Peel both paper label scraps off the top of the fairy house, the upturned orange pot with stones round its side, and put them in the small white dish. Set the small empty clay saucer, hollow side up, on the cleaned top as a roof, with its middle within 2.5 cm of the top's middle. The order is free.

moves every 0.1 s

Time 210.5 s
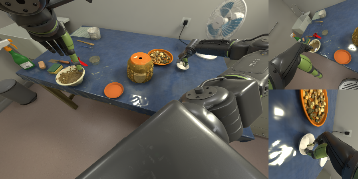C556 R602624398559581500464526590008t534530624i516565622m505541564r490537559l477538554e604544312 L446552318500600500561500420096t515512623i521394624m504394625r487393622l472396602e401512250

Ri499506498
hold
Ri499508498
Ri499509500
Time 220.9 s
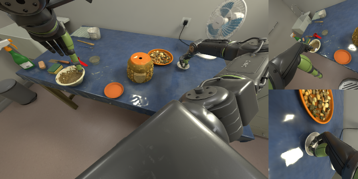C556 R604632397544589485465532588000t525545622i523559626m505541564r490537559l477538554e602549316 L446552318500600500561500420096t515512623i521394624m504394625r487393622l472396602e401512250

R500488501498502507500t500502500i498513502
R499482503497504510500t500501500i497509500
R498479506496505512500i496508499
R496479507495505513500i495504498
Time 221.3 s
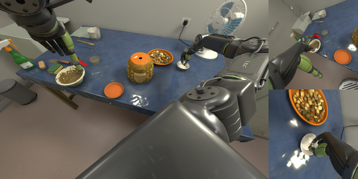C556 R603625399528593478465531588000t525546622i520571626m505541564r490537559l477538554e601550317 L446552318500600500561500420096t515512623i521394624m504394625r487393622l472396602e401512250

R496480507495504513500i497498498
R496483506496504512500i501490498
R497487504497503509500i504490500
R498491501498502505500i504493501
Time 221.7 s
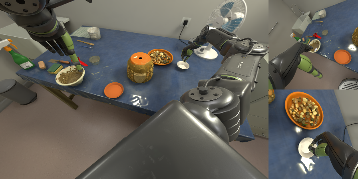C556 R601619402512595472464531588000t525546622i520563624m505541564r490537559l477538554e598554321 L446552318500600500561500420096t515512623i521394624m504394625r487393622l472396602e401512249

Ri503492500
Ri502496501
Ri501501501
Ri500507502
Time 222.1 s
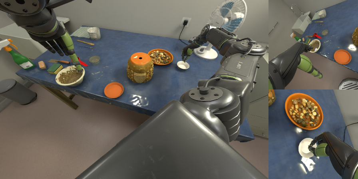C556 R601619402512595471465531588000t525546622i523560626m505541564r490537559l477538554e597554322 L446552318500600500561500420096t515512623i521394624m504394625r487393622l472396602e401512250

Rt499497501i500510502
Rt497483504i499518502m500500502r500500501
Rt493462505i497528500m501501505r500501503l501500501
Rt492451501i494532497m501501507l501500502
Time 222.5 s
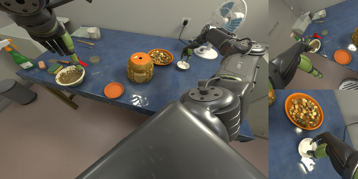C556 R601619402512595471465531588030t520519628i521587628m506541567r490538561l477538555e597554321 L446552318500600500561500420096t515512623i521394624m504394625r487393622l472396602e401512249

Rt493460496i495525495m500503508r500502505l501502504
Ri496513496m500502505l501501503
Ri497506498m500502503r500501503l501501503
hold
